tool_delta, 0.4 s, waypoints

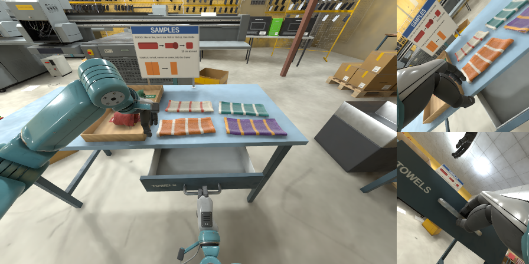R 16 529 226, -1 58 82, 0 -82 58, 0, tips 15 41 123, 21 53 126, 6 52 125. L -163 297 352, 0 100 0, 1 0 -100, 46, tips 15 -16 125, 21 -77 125, 4 -77 125. Base. Head 0 42. Camera 1260, 0 67 74, 100 0 0

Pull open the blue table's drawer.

R502492486500501500500t504530484i497475487m499489494 L500501499500500500501t500500500i500500500m500500500 B500500500 E501499
